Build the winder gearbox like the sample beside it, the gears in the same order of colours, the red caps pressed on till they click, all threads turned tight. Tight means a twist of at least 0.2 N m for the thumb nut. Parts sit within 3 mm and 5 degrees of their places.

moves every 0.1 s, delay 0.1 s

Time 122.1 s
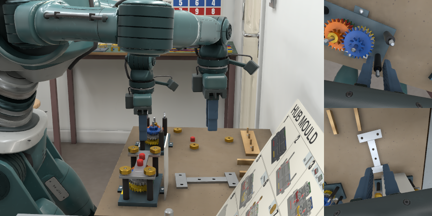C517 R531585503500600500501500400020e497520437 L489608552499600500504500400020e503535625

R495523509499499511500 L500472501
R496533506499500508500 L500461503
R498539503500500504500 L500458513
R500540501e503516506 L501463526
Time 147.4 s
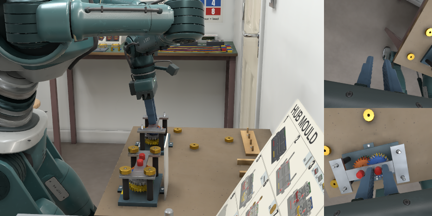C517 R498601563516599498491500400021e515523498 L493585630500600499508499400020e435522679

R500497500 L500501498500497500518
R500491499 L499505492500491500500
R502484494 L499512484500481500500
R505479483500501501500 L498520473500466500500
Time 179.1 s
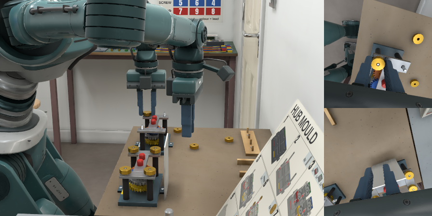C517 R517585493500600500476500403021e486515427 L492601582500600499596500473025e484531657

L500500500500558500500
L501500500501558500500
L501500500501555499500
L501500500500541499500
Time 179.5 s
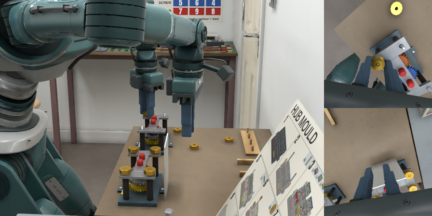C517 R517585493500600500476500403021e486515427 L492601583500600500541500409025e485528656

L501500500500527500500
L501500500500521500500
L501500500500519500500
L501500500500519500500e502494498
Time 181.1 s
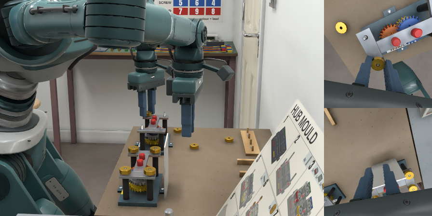C517 R517585493500600500476500403021e486515427 L492601583500600499431500428024e487523654

L500500500500506500500
L500500500500506500500e501496499
L500500500500507500500
L500500500500511500500
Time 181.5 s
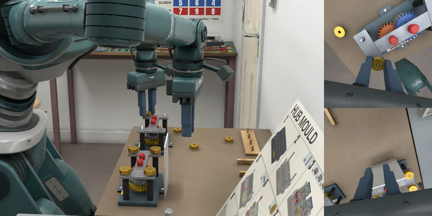C517 R517585493500600500476500403021e486515427 L492601583500600499424500435023e487522654

L500500500500517500500
L500500501500520500500
L500500500500519500500
L500500500501515500500
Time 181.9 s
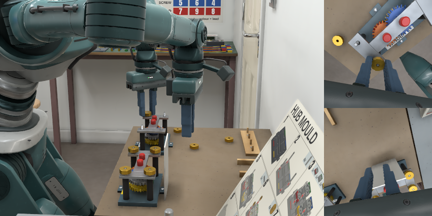C517 R517585493500600500476500403021e486515427 L492601583500600499410499457023e487521654

L500500500500495500500
hold
hold
hold
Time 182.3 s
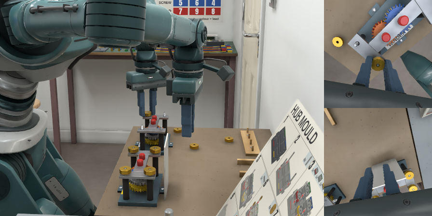C517 R517585493500600500476500403021e486515427 L492601583500600499411499454023e487521654

hold
L500500500500501500500
L500500500500503500500
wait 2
L500500500500501500510
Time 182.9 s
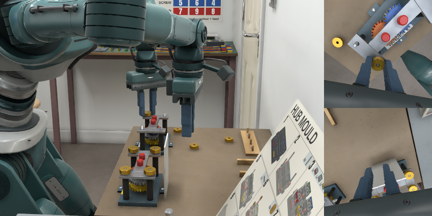C517 R517585493500600500476500403021e486515427 L492601583500600499410499456023e487521654

hold
hold
hold
L500499500
L500493500
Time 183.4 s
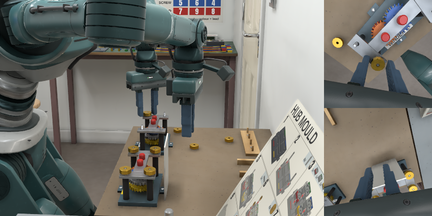C517 R517585493500600500476500403021e486515427 L492601583500600499410499456033e487521654

L502486501500499500500
L509481505500493500500
L515481508500485500505
L518489509500470500500
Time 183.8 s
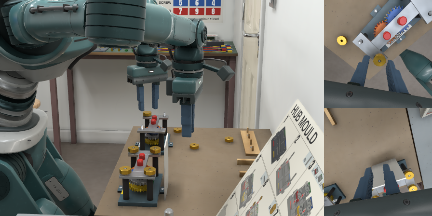C517 R517585493500600500476500403021e486515427 L493596583500600499412499452033e486518656

L520498510500455500500e495498505
L524505513500450501500
L527509514500449500500
L524511513500449500500
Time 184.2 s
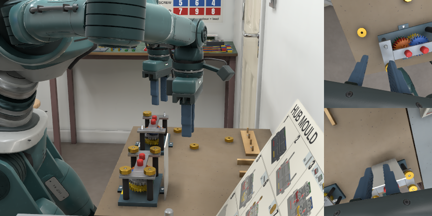C517 R517585493500600500476500403021e486515427 L503594588500600499455499411038e483517658

L520512511500452500500
L517519509500466500500e502509499
L515526507500482500500e504510496
L509524504500493500500e504510496
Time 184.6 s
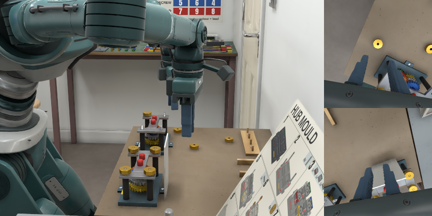C517 R517585493500600500476500403021e486515427 L513602593499600499524500403038e483523658

L503517502e502507498
L501509501
hold
hold
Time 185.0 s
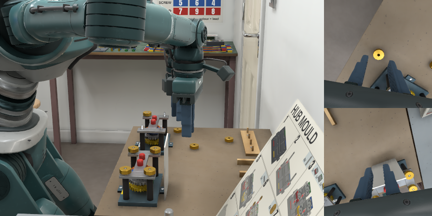C517 R517585493500600500476500403021e486515427 L515608594499600499527500404038e484525657

hold
L500504500
L500510499
L500518499
L500522499
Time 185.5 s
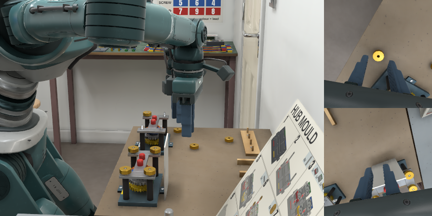C517 R517585493500600500476500403021e486515427 L515610594499600499527500404038e484526657

L500519500
L500513500500500500462
hold
L500501500
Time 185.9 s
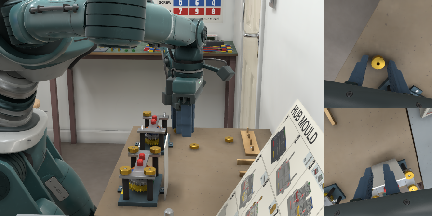C517 R517585493500600500476500403021e486515427 L515618594499600499527500404036e485530655

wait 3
L500500500
hold
hold
L500493500
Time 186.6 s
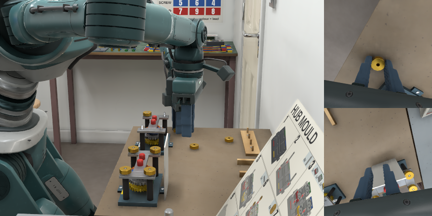C517 R517585493500600500476500403021e486515427 L515618594499600499527500404025e486530655

L500483500
L500469500
L499459499500499500500
L497460496500490500500
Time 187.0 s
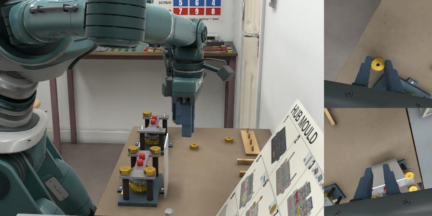C517 R517585493500600500476500403021e486515427 L515608594500600499527499404025e484527657

Re500500500 L494468493500478500500e499484501
L494480492500464500500e501491499
L494490492500453500500e503497497
L493495492500448500500e503501497
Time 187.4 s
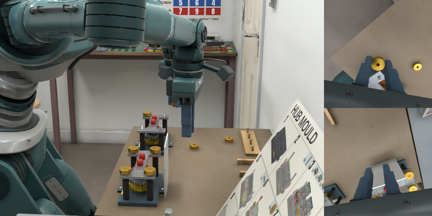C517 R517585493500600500476500403021e486515427 L512596591500600500564500423025e483520658

L493497491499447500500e503500497
L493498490499447500500
L492498490500448500500
L491499490500447500500
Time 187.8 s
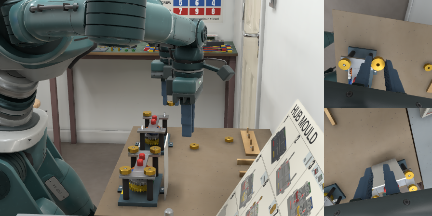C517 R517585493500600500476500403021e487514427 L509595587500600500600500493025e485521656

L493499490499447500500
L494499491499449500500e504502496
L495500493500453500500e504502496
L496505495500470500500e504502495
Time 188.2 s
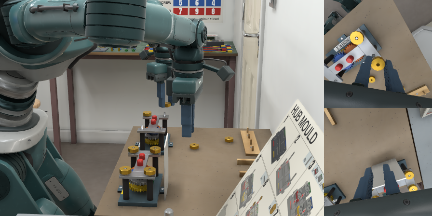C517 R517585493500600500476500403021e487515427 L506594583500600499576500565025e487523655

L496509496500487500500e503503497
L497506497e502503498
Le501503498
hold
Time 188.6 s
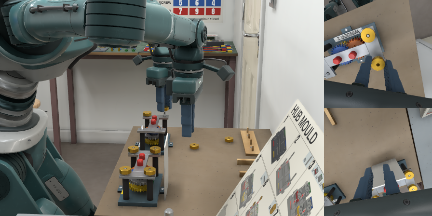C517 R517585493500600500476500403021e487514427 L505597581500600500561500579025e488524653

hold
L500501500
L501503500
L501504501
L500505500
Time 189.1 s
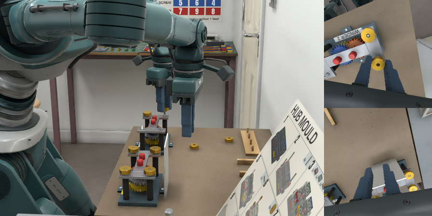C517 R517585493500600500476500403021e487514427 L505598581500600500561500579025e488525653

L500505500
L500505500
L500504500
L500502500
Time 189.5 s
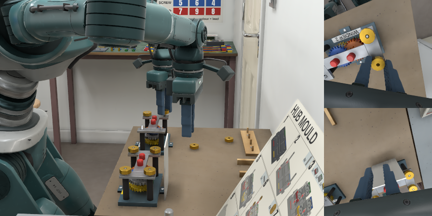C517 R517585493500600500476500403021e487514427 L505600581500600500561500579025e488526653

hold
hold
L500500500500522500500
L500500500500545500500
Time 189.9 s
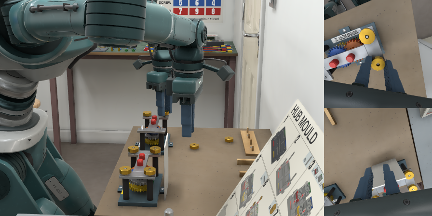C517 R517585493500600500476500403021e487514427 L505600581500600499571500570025e488526653

L500500500500553500500
L500500500500553500500e502492498
L500500500500553500500
L500500500501552500500
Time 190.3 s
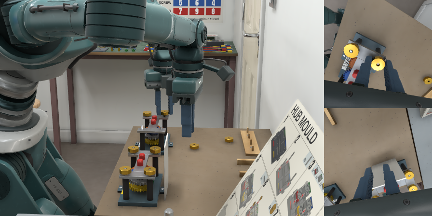C517 R517585493500600500476500403021e487515427 L505600581500600499600500496025e489523652

L500500500501552500500
L500500500500553500500
L500500500500553500500e501492499
L500500500500553500500
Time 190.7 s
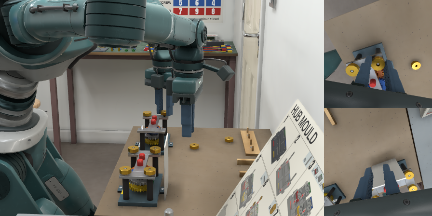C517 R517585493500600500476500403021e487515427 L505600581500600499567500426025e489521651

L500500500500553500500
L500500500500553500500
L500500500500553500500
L500500500500554500500e501493499
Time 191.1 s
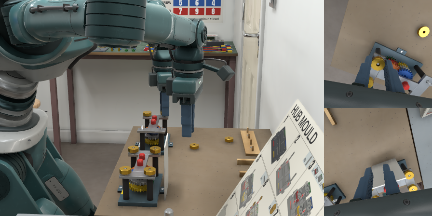C517 R517585493500600500476500403021e487515427 L505600581499600499502499400025e490520651

L500500500500554500500
L500500500500553500500
L500500500500553499500
L500500500500550499500e501495498
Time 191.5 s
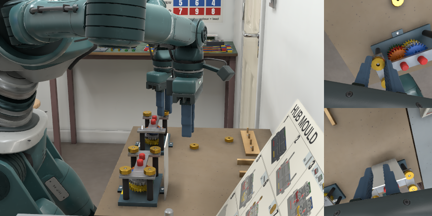C517 R517585493500600500476500403021e486515427 L505600582500600499422499438025e490517650

L500500500500536500500
L500500500500520500510
L500500500500509500508
hold
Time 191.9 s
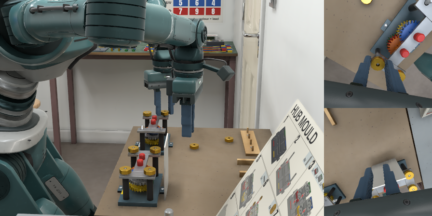C517 R517585493500600500476500403021e486515427 L505600581499600499405499470033e490516650

hold
L500500500500495500500
L500500500500475500500
L500500500500453500500e500501500
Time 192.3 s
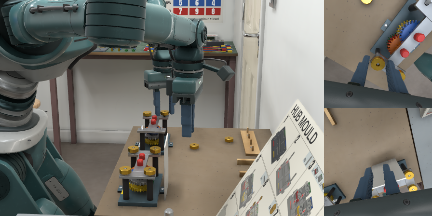C517 R517585493500600500476500403021e486515427 L505600581499600499410499455033e490517650

L500500500500443500500
L500500500500442500500
L500500500500442501500
L500500500500442501500
